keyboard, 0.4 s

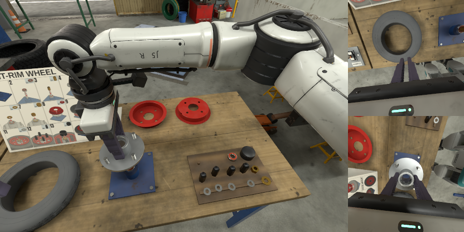R -147 360 232, 0 100 0, 17 0 -99, 50. L -397 366 118, 0 100 0, 99 0 16, 12. Base. Camera 1363, 0 72 69, 100 0 0

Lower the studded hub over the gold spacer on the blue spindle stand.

R> a1 f10 x12
